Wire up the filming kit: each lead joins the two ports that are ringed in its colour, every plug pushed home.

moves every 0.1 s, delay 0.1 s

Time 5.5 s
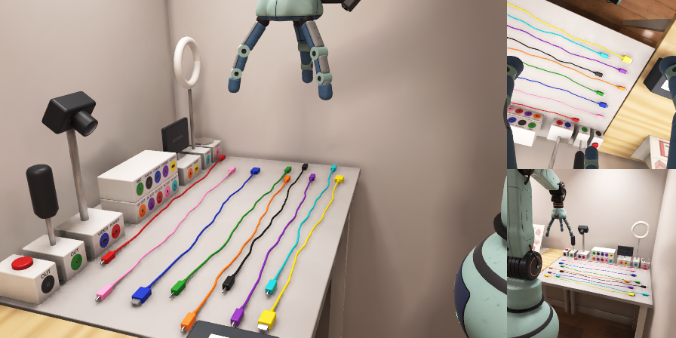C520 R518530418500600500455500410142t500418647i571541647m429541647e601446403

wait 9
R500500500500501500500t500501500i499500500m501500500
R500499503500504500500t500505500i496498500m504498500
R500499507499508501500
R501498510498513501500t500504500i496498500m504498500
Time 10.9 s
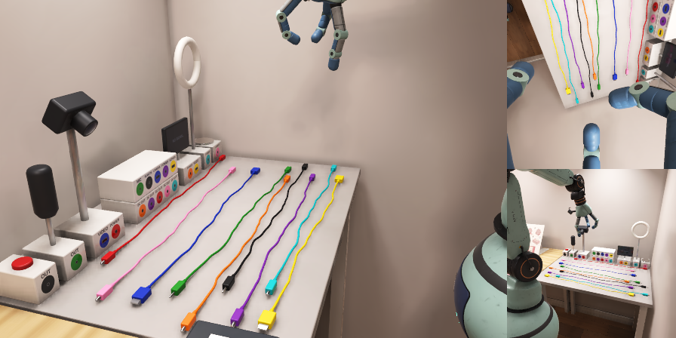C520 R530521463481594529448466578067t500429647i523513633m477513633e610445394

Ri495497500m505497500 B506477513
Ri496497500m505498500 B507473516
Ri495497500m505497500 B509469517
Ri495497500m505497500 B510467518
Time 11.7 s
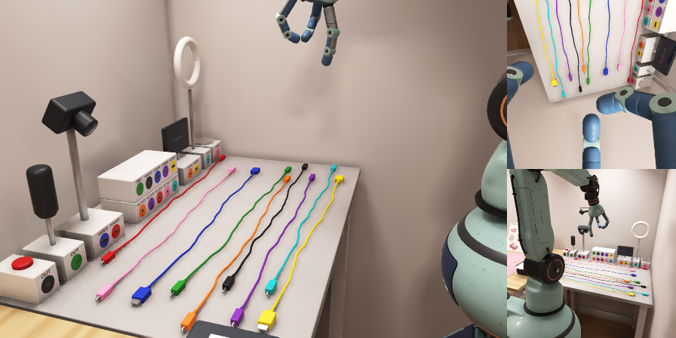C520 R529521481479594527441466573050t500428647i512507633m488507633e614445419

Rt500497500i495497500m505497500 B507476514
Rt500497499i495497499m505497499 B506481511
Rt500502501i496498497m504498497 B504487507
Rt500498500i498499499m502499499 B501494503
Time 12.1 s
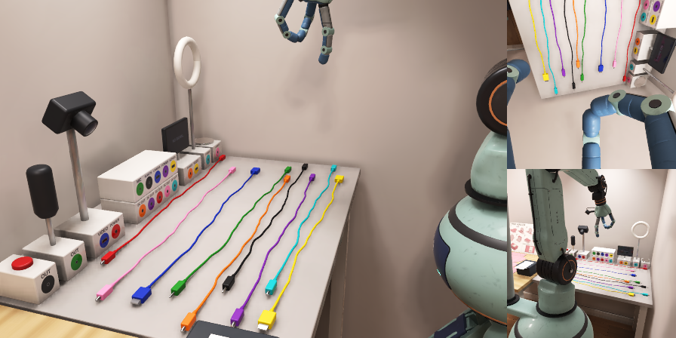C520 R527521489478594526438466571045t500424647i507503634m493504634e616445431

Rt500501500i497499499m503499499
hold
hold
hold
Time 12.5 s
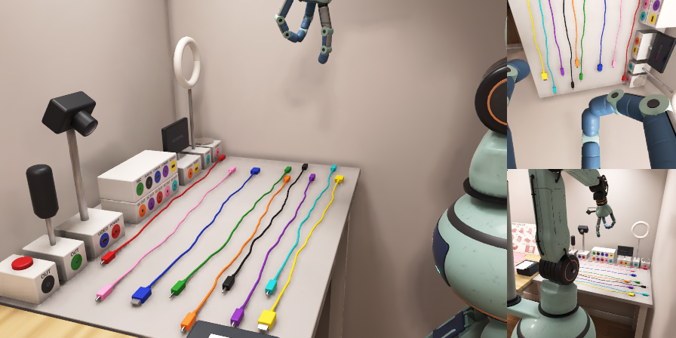C520 R527521490477594526438466570044t500425647i507502634m493503634e616445432

hold
Rt500500501i494498496m506498496
Rt500517504i484492485m516492485
Rt500535504i475487473m525487473
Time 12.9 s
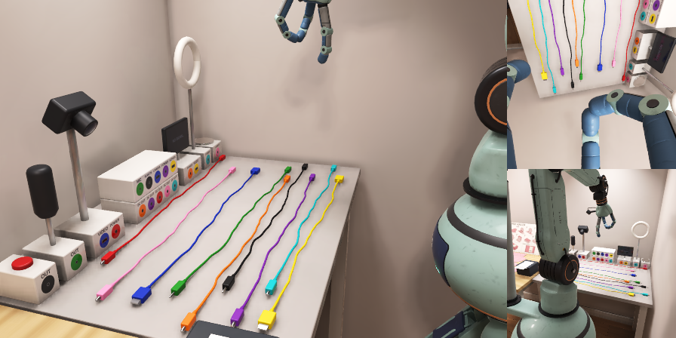C520 R527521490478594526438466570043t500425647i507502634m493502634e616445432

Rt500541501i472488467m528486467
Ri474492472m526491472
Rt500466496i500511504m500509504
Rt500462497
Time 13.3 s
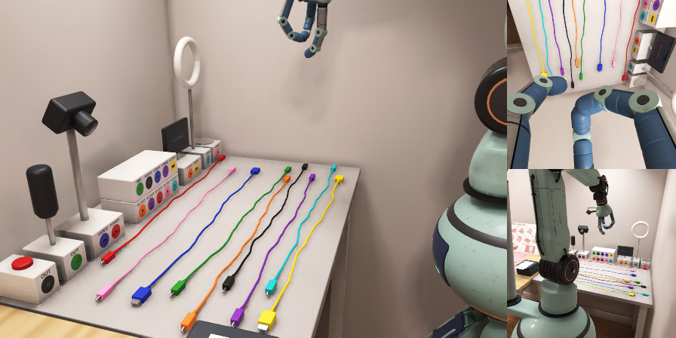C520 R527521490478594526438466570022t500466650i505489628m495491628e616445432

Ri501512504m499511504
R500501500t500489497
R500505500e500504500
R500510500t500499499m501500499e500510500
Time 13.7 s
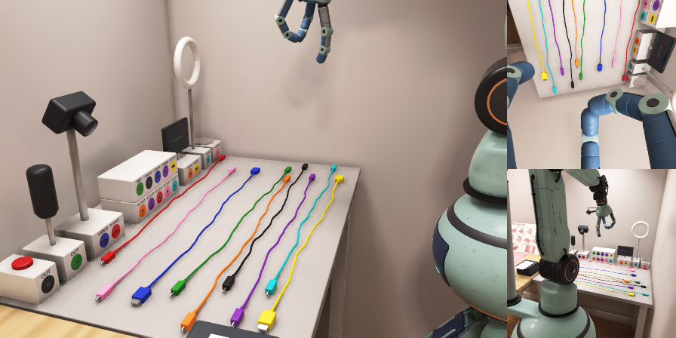C520 R527521490477594526438466570042t500428647i507501633m493502633e616445432

R501515500e500516500
R501518500t500501500i498500500e500519500
R500523500t500499500e499520500
R500524500e499520500
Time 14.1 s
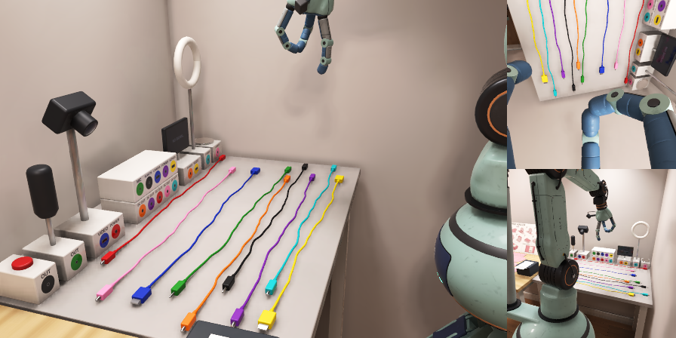C520 R527528490478594526438466570043t500426646i507502633m493503633e616451432

R500523500t500499500m502499499e499520500
R500521500t500507504i491496493m508496493e499520500
R499520500t500525505i481491481m518490481e499519500
R499519500t500541502i474487469m526486469e499519500
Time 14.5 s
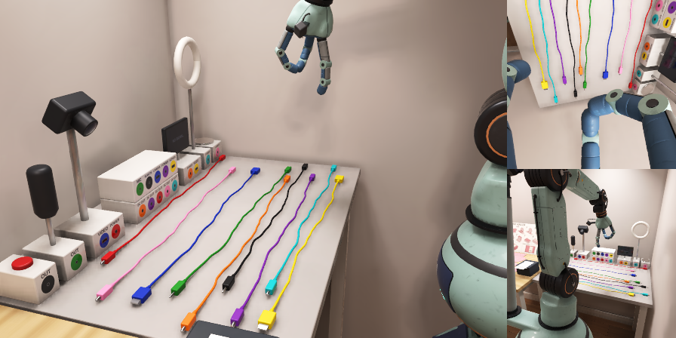C520 R527538490478594526438466570042t500427647i506501633m493502633e615460432

R500520500t500536499m525488471e499519500
R500520500i477495476m523493476e499519500
R500519500t500506499i478499478m522496478e499519500
R499520500t500470499i503514507m498511507e499520500
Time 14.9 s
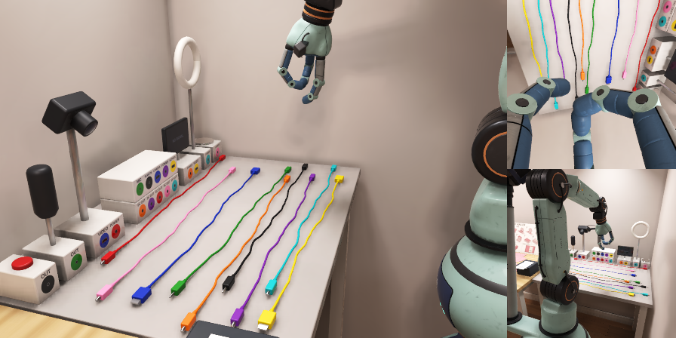C520 R527546490478594526438466570021t500468649i504488626m495491626e615468432

R499520500t500489494m497511507e499521500
R500520500t500536472i478498477m522495477e499522499
R500522500t500547472i475490469m524488469e499522499
R500522500t500529482i477490472m522489471e499522499
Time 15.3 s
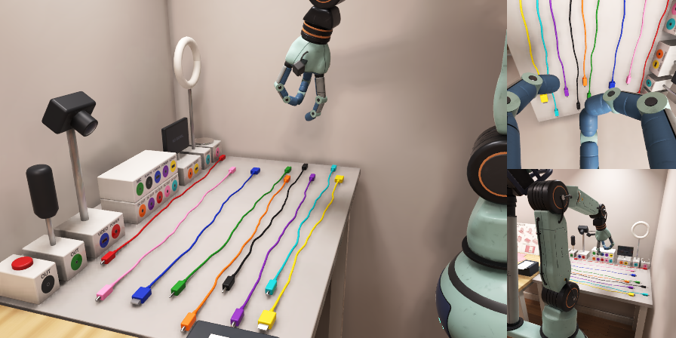C520 R527555490478594526438466570014t500466643i506496630m495499630e615477432

R500519500t500490504i503509505m496508505e499522499
R500519500t500507498m496509506e499522498
R500520500t500509497m495508505e499523498
R500520500t500511496e499523498
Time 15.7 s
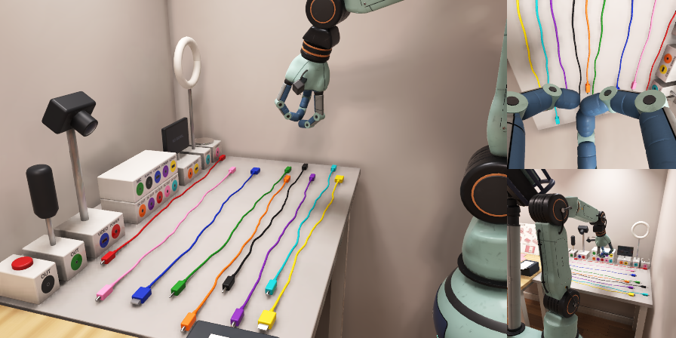C520 R527564490478594526438466570008t500479636i507497630m493499631e614487431

R500517500t500508498i500502501m500501500e500522497
R501514500t500506499i499501500m502501500e500522497
R501509500t500506500i502502501m498503501e501517497
Rt500501499i501501500m499501500
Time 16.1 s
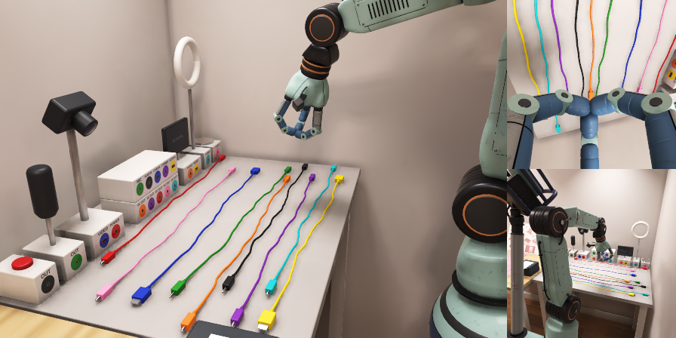C520 R527572490477594526438466570002t500491633i508502632m491503632e614496430

Rt500502498i499499498m502499498
Ri498498498
R500501500t500510492i488492489m513492489
Rt500507495i492494493m509494493
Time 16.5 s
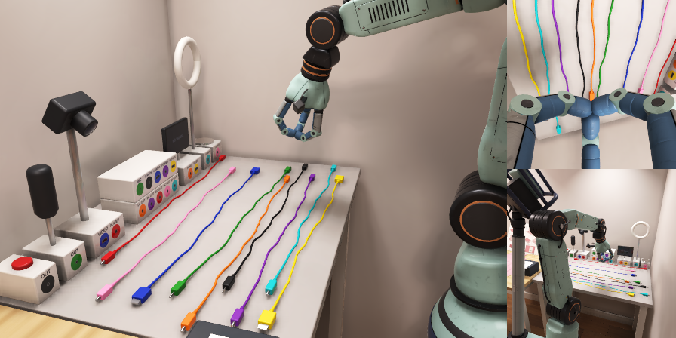C520 R527572490477594526438466570001t500493633i509503632m492504632e615498430

R499501501t500502499i498498499m502498499
R494504509501498500500t500501500i500499500m500499500
R488509519501496501500t500501500
R480514531502494502500t500501499
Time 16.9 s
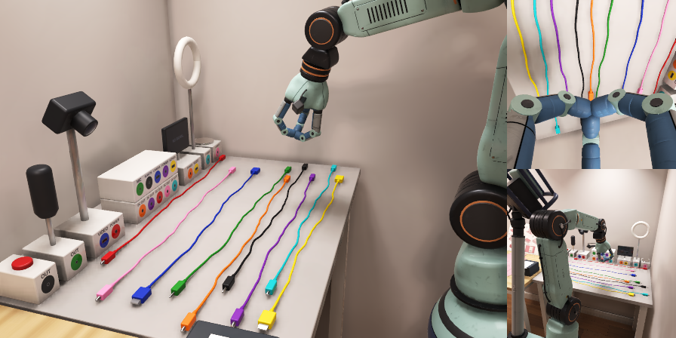C520 R526573492477594526437465569000t500493632i508503631m493503631e613498430

R474517541502492503500m501499499
R472518544503491503500
R472518545503491503500
R472518545503491504500
